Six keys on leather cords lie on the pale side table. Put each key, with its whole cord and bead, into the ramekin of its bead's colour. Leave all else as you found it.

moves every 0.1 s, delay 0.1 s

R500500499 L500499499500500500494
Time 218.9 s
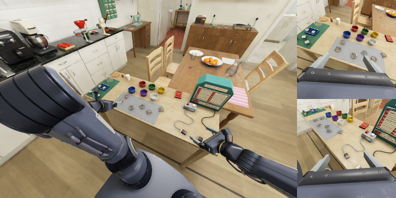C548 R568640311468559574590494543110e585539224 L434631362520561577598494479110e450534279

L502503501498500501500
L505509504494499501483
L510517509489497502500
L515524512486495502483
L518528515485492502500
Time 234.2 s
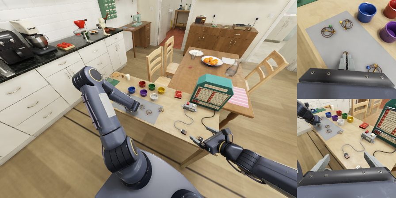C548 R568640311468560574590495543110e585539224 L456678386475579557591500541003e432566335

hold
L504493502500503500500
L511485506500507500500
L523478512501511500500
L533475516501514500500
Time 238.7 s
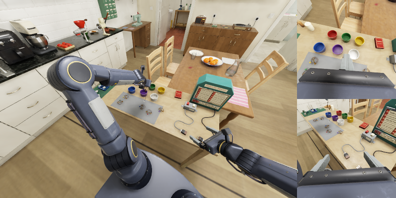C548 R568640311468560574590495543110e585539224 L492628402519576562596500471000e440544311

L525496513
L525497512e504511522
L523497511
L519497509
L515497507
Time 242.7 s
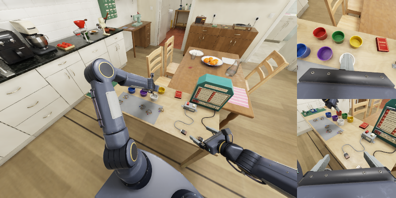C548 R568640311468560574590495543110e585539224 L507650411519576562596500471000e448557334

L502519494
L502518496
L503517499
L504514503
L505512507
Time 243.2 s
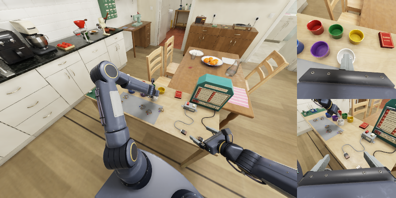C548 R568640311468560574590495543110e585539224 L508661409519576562596500471000e449562339

L505512509
L503512509
L501512508
L500513504
L499514500e496514508
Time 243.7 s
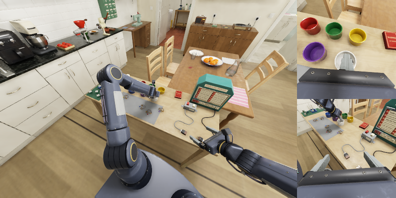C548 R568640311468560574590495543110e585539224 L510668414519576562596500471000e451569345

L499513498
L499510497
L500505498
hold
L500499499
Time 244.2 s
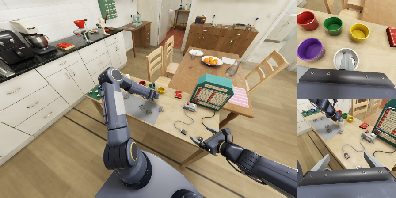C548 R568639311468560574590495543110e585539223 L510673414519576562596500471000e450574348

hold
hold
hold
hold
hold
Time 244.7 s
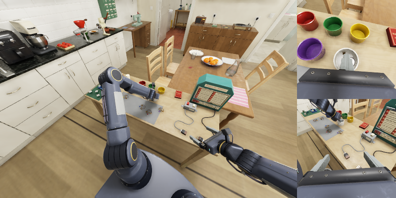C548 R568639311468560574590495543110e585539223 L510673414519576562596500471000e450574348

L500499499500501500515
hold
hold
hold
hold
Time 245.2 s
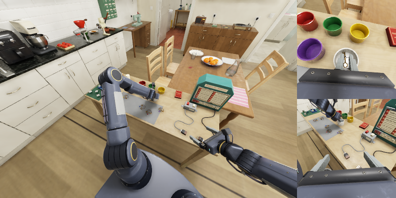C548 R568639311468560574590495543110e585539223 L510673414520576562595500470015e450574348

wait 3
L498491492
L495484485500500500514
L490482481500501500500
L484486480500502500540
L473490476499505500540
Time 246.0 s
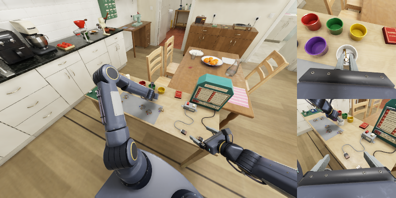C548 R568639311468560574590495543110e585539223 L507668408520576562595500469015e448569344

L463494471498507501540
L458497469498508501540
L460500470498507501530
L467502476498506500500
L479503483499504500500
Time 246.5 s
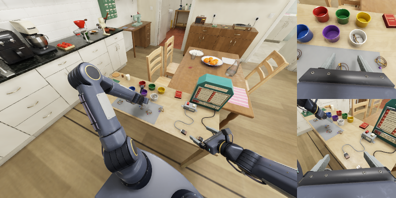C548 R568639311468560574590495543110e585539224 L487666393526578557591500458072e435559330

L489503491
hold
L500499499500501500500
hold
hold
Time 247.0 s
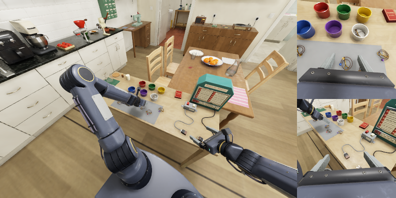C548 R568639311468560574590495543110e585539224 L483667390528578555589500455072e429559326

L498508498500499500500
L497517498
L497520498500499500500
L498518498
L499514498
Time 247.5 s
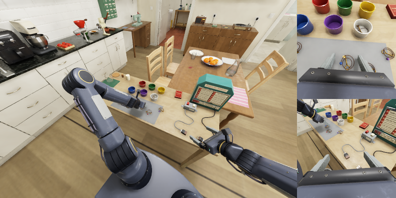C548 R568639311468560574590495543110e585539224 L482673389528578555590500456072e426565329

L499509499
L500506499
L500505499
L500502499
hold
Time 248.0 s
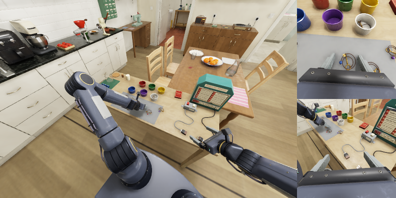C548 R568639311468560574590494543110e585539224 L482678389528578556590500456072e423571333

hold
L500501499500500500460
L500501499500500500460
L500501499500500500460
hold
L500501499499500500460
L499501500499500500460
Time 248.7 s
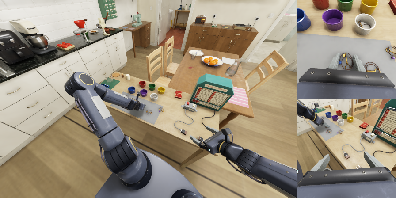C548 R568639311468560574590495543110e585539224 L482678389528578556590500456036e422571333

L500501499500500500490
L501501499500500500490
L501501499500500500490
L500501500500500500490
L499501500500500500495
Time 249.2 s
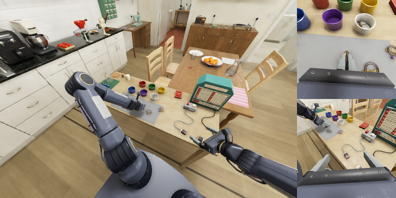C548 R568639311468559574590494543110e585539224 L482678390527578556590500456013e423571333

hold
hold
hold
hold
hold
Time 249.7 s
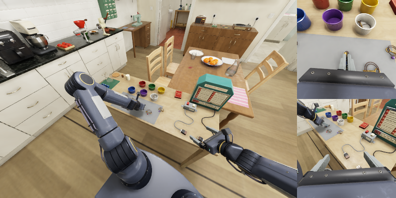C548 R568639311468560574590495543110e585539224 L482678389527578556590500456003e423571333

hold
hold
hold
hold
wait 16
L496492507500497500500
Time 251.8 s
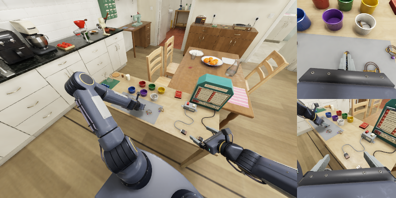C548 R568639311468560574590495543110e585539224 L482678389527578556590500456003e423571333

L491482516501493500500
L484475527502490500500
L478473535502487500500
L474474543502485500500
L474478544502485500500
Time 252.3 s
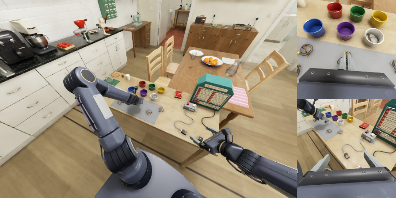C548 R568639311468560574590494543110e585539224 L475669401519577561595500470003e429563330

L473482546502486500500
L473486546502486500500
L473492546502485500500
L474498544502486500500
L479504533502489500500
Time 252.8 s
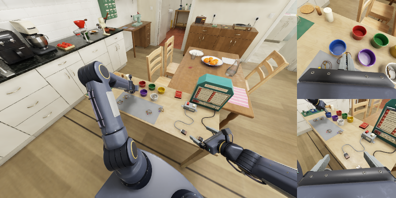C548 R568639311468560574590494543110e585539224 L460661426502575566600500497003e443560335

L485507520502492500500
L492505510
hold
hold
hold
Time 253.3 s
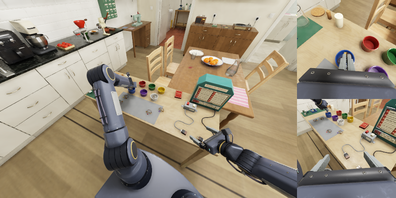C548 R568639311468560574590495543110e585539223 L453663437494574567600500509003e444567341

hold
hold
L498506503
L496513508
L496517506
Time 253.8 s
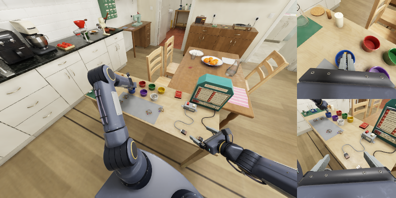C548 R568639311468560574590495543110e585539224 L453665438494574567600500509003e444568342

L498518502
L500516500
L501515499500500500512
L500508499
L500501499
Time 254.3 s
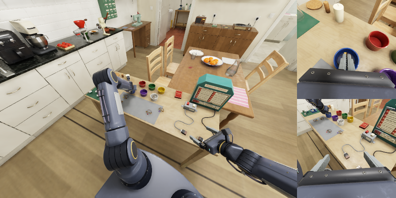C548 R568639311468560574590495543110e585539223 L452675439494574567600500509003e444574346

hold
hold
hold
hold
hold
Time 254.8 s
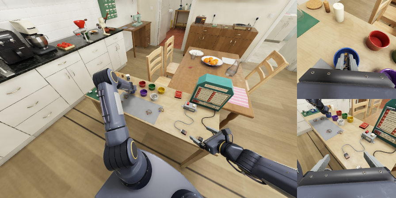C548 R568639311468560574590495543110e585539223 L452675440494574567600500509015e444575347

hold
hold
L500492493
L501486486500500500505
L500481482500499500500
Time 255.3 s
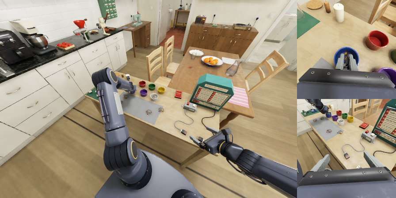C548 R568639311468560574590495543110e585539223 L452673438494574567600500509015e444574346

L499482481500497499533
L493485478500492500500
L486490475499487500540
L481495473499484500500
L479500472499484500500
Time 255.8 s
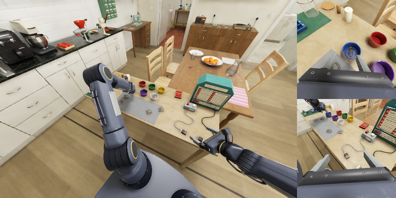C548 R568639311468560574590495543110e585539223 L448665427485574565597500523069e442564338

L480505473499484500500
L483510477499485499500
L488512483499489500500
L493510490499493500500
L497505495500496500500
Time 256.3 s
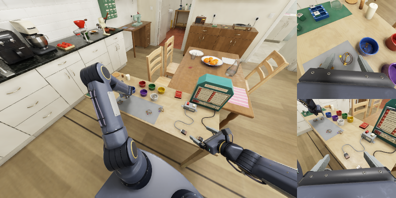C548 R568639311468560574590495543110e585539224 L440670415469576558589500547073e441563337

L499501498
hold
hold
L500504499500497500500
L500508499500495500500
L500509499500495500500
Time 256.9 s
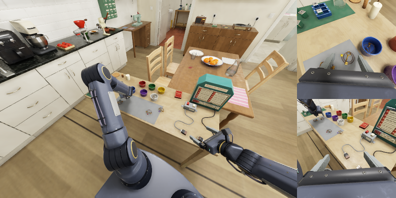C548 R568639311468560574590495543110e585539224 L439672415467576557586500550073e441564338

L500508499500495500500
L500508499
L500508499500499500500
L499506499
L500504499
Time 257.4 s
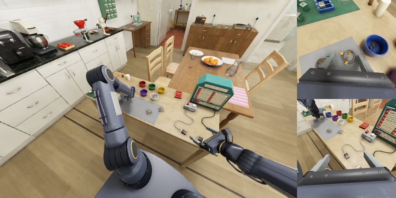C548 R568639311468560574590495543110e585539223 L439677415463576554583500556073e442568342

hold
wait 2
L500501499500500500460
L500501499500500500460
L500501499500500500460
hold
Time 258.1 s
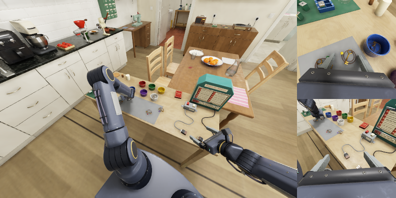C548 R568639311468560574590495543110e585539224 L439678415463575555583500556073e442569342

L500501499499500500460
L502501500499500499460
L499501499500500500490
L499501498500500500490
L499501499500500500490
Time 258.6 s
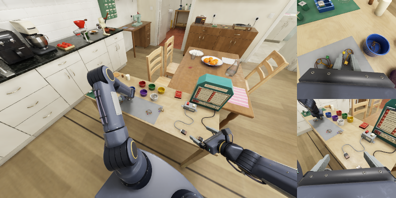C548 R568639311468560574590495543110e585539224 L439678415463575555583500556018e442569342

L499501499500500500494
L499501499500499500493
L498501498499499500490
L499501499500500500495
hold
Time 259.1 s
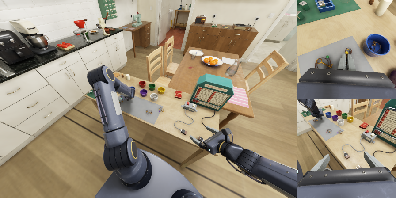C548 R568639311468560574590495543110e585539224 L439678415463576554582500557005e443569343

hold
hold
hold
hold
hold
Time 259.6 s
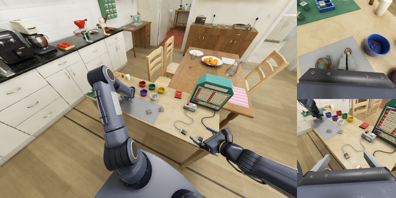C548 R568639311468560574590495543110e585539224 L439678415463575554582500557004e443569343

hold
hold
hold
hold
hold
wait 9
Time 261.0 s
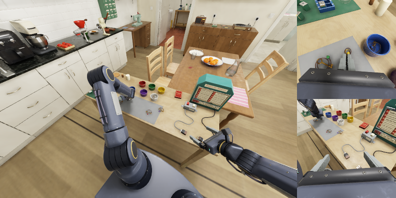C548 R568639311468560574590495543110e585539224 L439678415463575554582500557004e443569343

hold
hold
hold
hold
hold
hold
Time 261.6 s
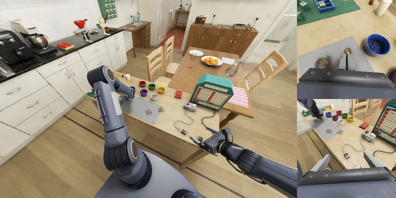C548 R568639311468560574590495543110e585539224 L439678415463575554582500557004e443569343

hold
hold
hold
hold
hold
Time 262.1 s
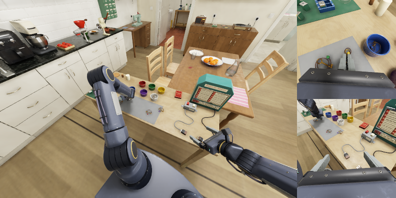C548 R568639311468560574590495543110e585539224 L439678415463575554582500557004e443569343

hold
hold
hold
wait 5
L503491500499502499500
L506478501499504499500
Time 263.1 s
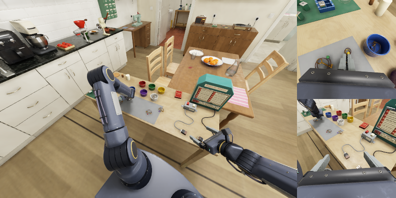C548 R568639311468560574590495543110e585539224 L439678415463575554583500556003e443569342

L513464503500507500500
L521458504499508500500e500478481
L530459506499509500500
L537464508499509500500
L544474509499509499500
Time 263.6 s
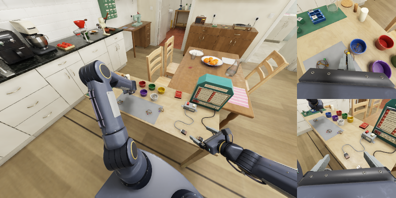C548 R568639311468560574590494543110e585539224 L450659417471577558590501544003e443559334

L548482510499509499500
L551489510499509500500
L552495510500509500500
L551501510500509499500
L553504511500510499500
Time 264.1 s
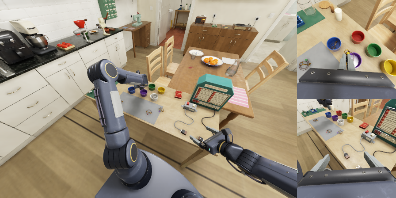C548 R568639311468560574590495543110e585539224 L477652424482578560596501528003e450559336

L550508510499509500500
L551510510499509500500
L551511510500509499500
L550512509500509499500
L548513509499509500500
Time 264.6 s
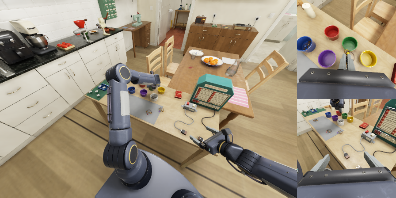C548 R568639311468560574590495543110e585539223 L506658430493579561599500511003e461568346

L545513508499509500500
L535510506500507499500
L524506504500505499500
L513502502
hold
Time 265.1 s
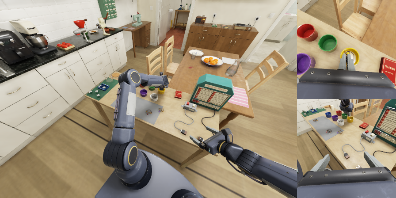C548 R568639310468560574590495543110e584539223 L525663434501580560600500498003e472579352

hold
hold
hold
hold
hold
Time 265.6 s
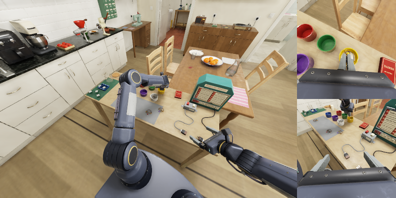C548 R568639310468560574590495543110e585539223 L525663434501580560600500498003e472579353

hold
L503505501
L507511502
L506515501
L502515500
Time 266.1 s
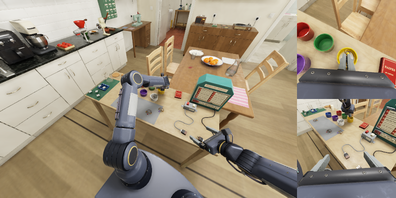C548 R568639310468560574590495543110e585539223 L527667435501580560600500498003e474582354

L500514500
L500513499500500500512
L500507499
hold
hold
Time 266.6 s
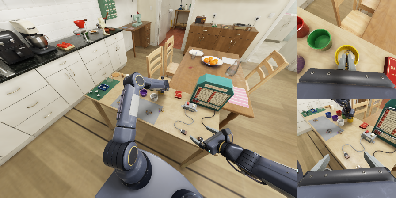C548 R568639310468560574590495543110e585539223 L527673435501580560600500498013e476586355

hold
hold
hold
hold
hold
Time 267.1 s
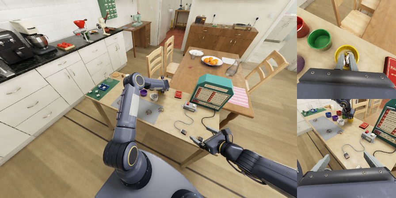C548 R568639310468560574590495543110e585539223 L527673435501580560600500498015e476586355

hold
hold
hold
hold
L499492493
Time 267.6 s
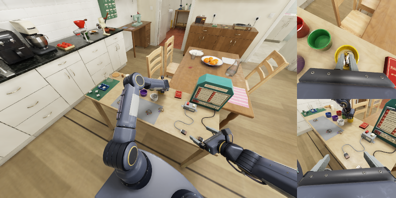C548 R568639310468560574590495543110e585539223 L527673435501580560600500498015e476586355

L499484486501500500512
L498478478501497500500
L497478470500494500532
L496483460500492500500
L495489452501491501530
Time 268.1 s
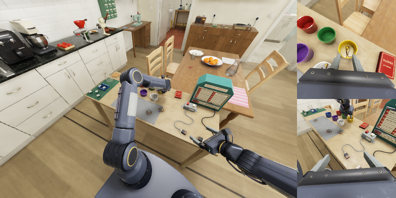C548 R568639310468560574590495543110e585539223 L526665424498580561600500504044e474576351

L494495450501490501500
L494499449500489500507e504485489
L493504449500489500500
L493508450501490501500
L494512452501490501500
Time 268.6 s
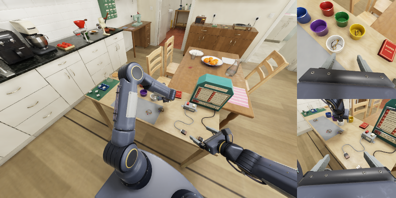C548 R568639311468560574590495543110e585539224 L523664397486579560597500523068e476565343

L494514456500491500500
L495514466500493500500
L497512479500495500500
L498507490
L499502496499499501500
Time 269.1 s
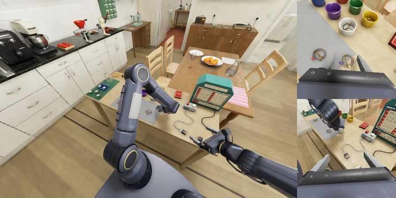C548 R568639311468560574590495543110e585539224 L521671379478578559594499535068e483565342

hold
L500499500500500500500
L500499500500499500500
L500500499501495500500
L502500497501491500500
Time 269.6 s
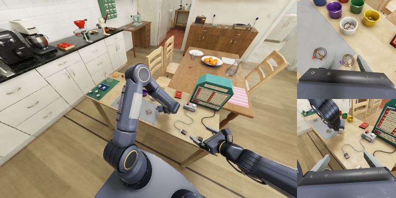C548 R568639311468560574590495543110e585539224 L521671379476578558593500537068e484565342

L503500497501487501500
L503501496502484502500
L502502496502482502500
L502503496502482501500
L501504495502482501500
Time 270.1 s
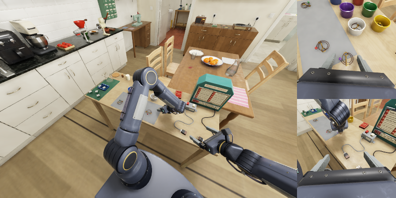C548 R568639311468560574590495543110e584539224 L523672377459576551579501561068e492570343

L500505495502481502500
L500505497502482502500
L500505497502483502500
L499504497501485501500
L499504498501489501500
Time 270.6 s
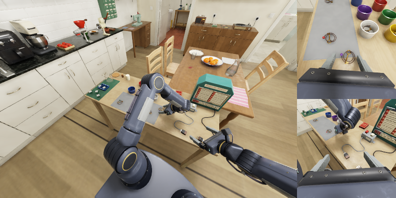C548 R568639311468560574590495543110e584539223 L523675375442572537554501584068e500578344

L499506499501494500500
L499507499e501508504
L499506499500500500500
L499504500
L499502500
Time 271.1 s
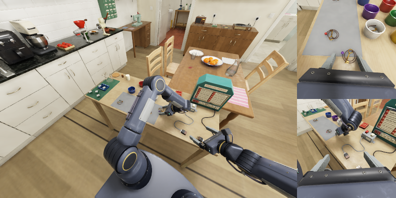C548 R568640311468559574590495543110e585539224 L523678375439572533547500588068e502582346

hold
hold
L499501500500500500460
L499501500500500500460
L499501500500500500460
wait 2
L499501500500500499460
